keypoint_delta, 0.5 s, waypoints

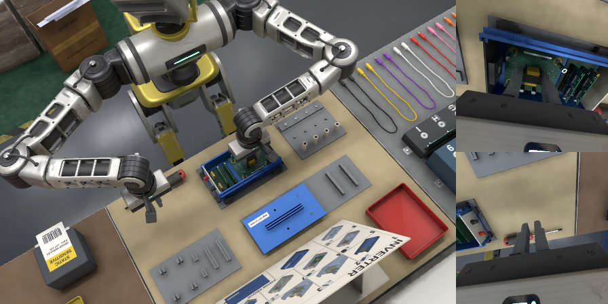R -263 1035 389, 0 100 0, -85 0 -53, 11. L -11 1116 553, 0 100 0, -85 0 -53, 33. Base. Camera 1155, -6 89 46, 100 7 0

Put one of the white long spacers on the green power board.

R500501499499500500499500501 L500488499494500498506500506 B500500500
